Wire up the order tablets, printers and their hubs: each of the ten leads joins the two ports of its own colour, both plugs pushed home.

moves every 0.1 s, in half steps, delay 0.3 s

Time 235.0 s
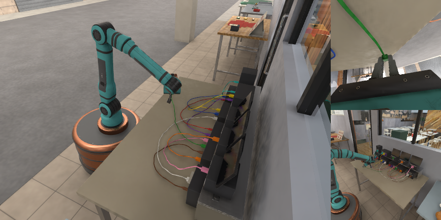C537 R515685550502568573400499504015

R532446435500546500500
R532448433500544500500
R534452433500544500500
R535454430499544498500
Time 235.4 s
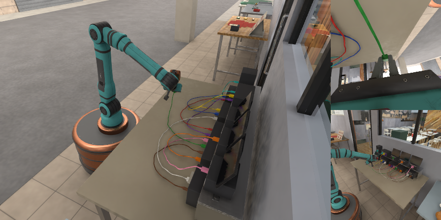C537 R521673537524568569406500533015

R536456430499546498500
R536458427499546498500
R534460427499546498500
R536462427499544498500
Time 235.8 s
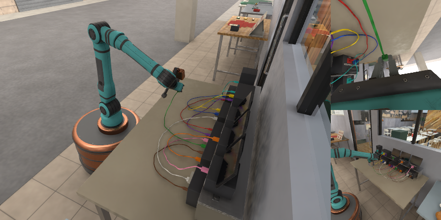C537 R528665524542568560418499558015

R536462427499544499500
R537462428499546499500
R536462426500546500500
R534460426498546499500
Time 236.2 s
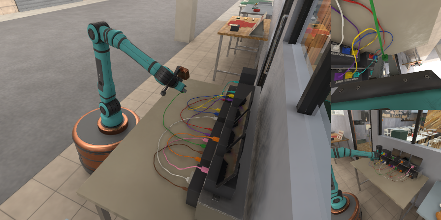C537 R534659512555568548435500576015

R535462425498544499500
R535460426498546499500
R535464426498546499500
R538466426498546499500
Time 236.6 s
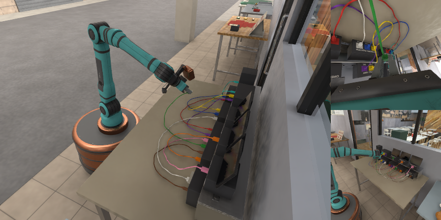C537 R540652499566568531458499591015

R538470427498544499500
R538474426498544500500
R537482424498546500500
R538486422498546500500
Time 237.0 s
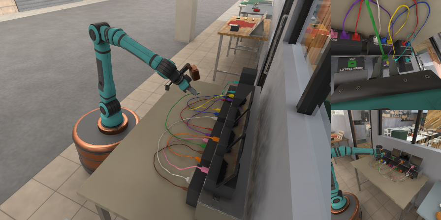C537 R547646485572568511485500599015

R538490421498546500500
R539494420498544500500
R546498421498542500500
R557498421498538500500
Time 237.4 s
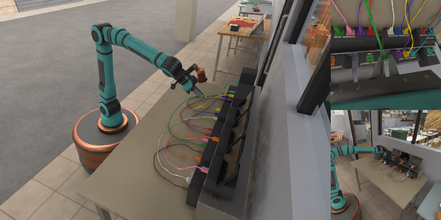C537 R554643471572568491513499599015

R563498433498530501500
R557498451497518499500
R539498475
R520496491
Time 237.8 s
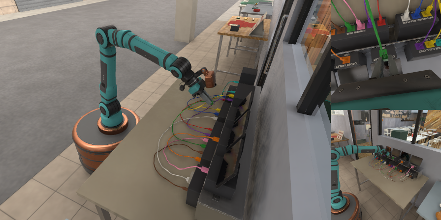C537 R562643456568569473537500593015

R506498499500500500500
hold
hold
hold
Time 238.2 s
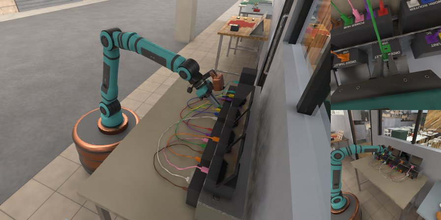C537 R569643451566568469542500591015

R499496503
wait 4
R498496505
hold
hold
hold
R504510498
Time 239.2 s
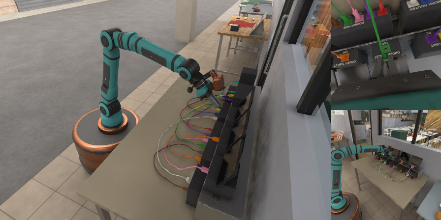C537 R569643451566568469542500591015

R507524497499500498500
R513546494
R514558496
R514554496
R514542496
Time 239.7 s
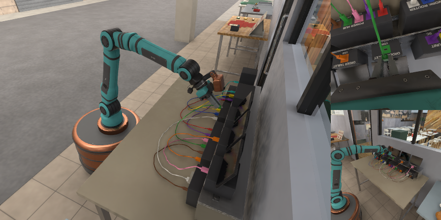C537 R570646450566568469542500591015

R514522496
R515510495
R518500492
R520498491
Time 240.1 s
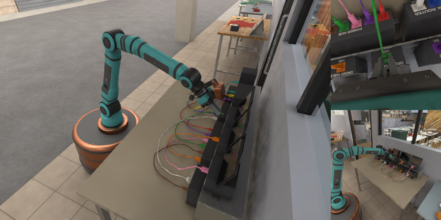C537 R573654449567568469542500591015

R524496489
R524496491
R521496493
R521496493
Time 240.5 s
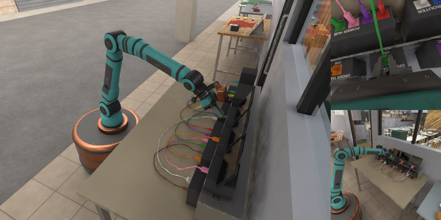C537 R577656448567568469542500591015

R519496493
R512496497
R504496500
R497496504497500495500
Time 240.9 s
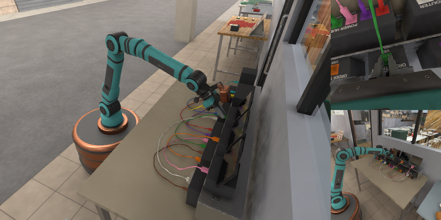C537 R579656446565569469542500591015

R495496504
hold
hold
hold
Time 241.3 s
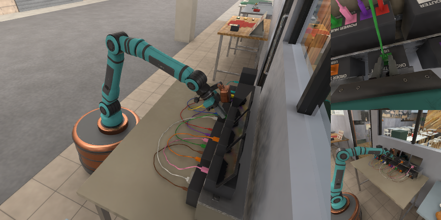C537 R579656447566568469543500590015

hold
hold
hold
R497496504500500500512
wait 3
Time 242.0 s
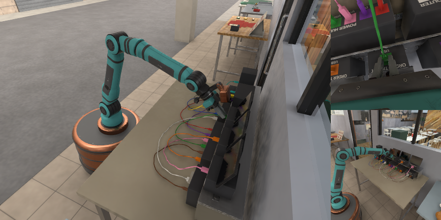C537 R579656447567568468543500590015

R491490504
R478476510
R458458520
R439442531
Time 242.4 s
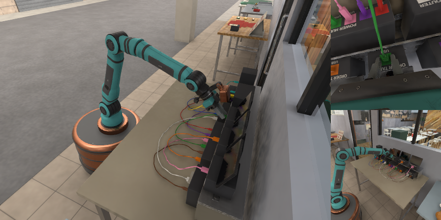C537 R578656447566568469543500590027

R423434539
R414430543
R409432545
R407434546
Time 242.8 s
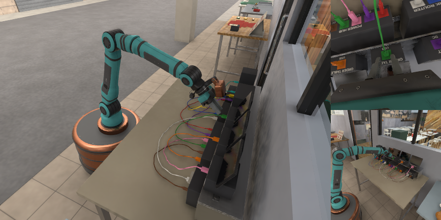C537 R571649450567568468543500590027

R406434544
R408430544
R410428543
R414424543
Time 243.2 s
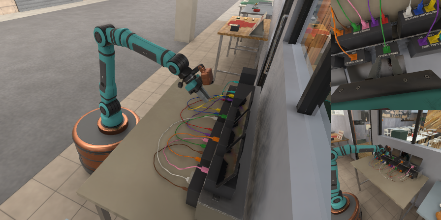C537 R553636459567567468543500590027

R415422540501500502500
R420424538
R431432532
R450448526
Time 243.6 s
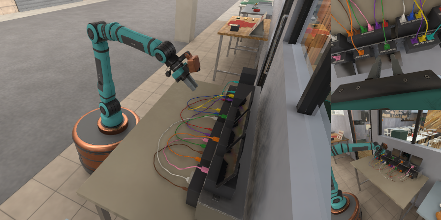C537 R539625465567567468543500590027

R468466517
hold
hold
hold
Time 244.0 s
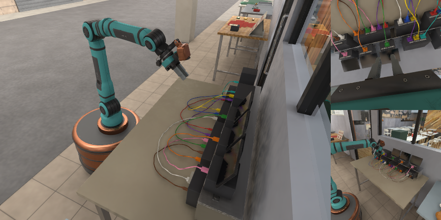C537 R528614470566568469543500590027

hold
hold
hold
hold
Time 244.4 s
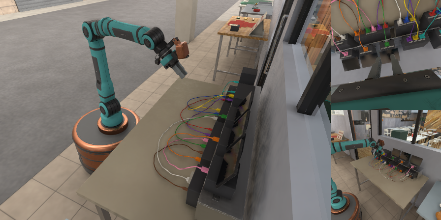C537 R527613471566568469543500590027

hold
hold
hold
hold
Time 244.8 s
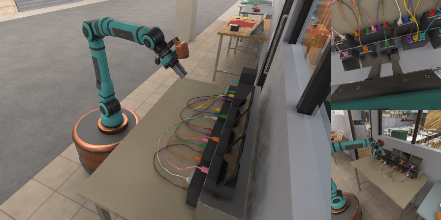C537 R527613471566568469543500590027

done
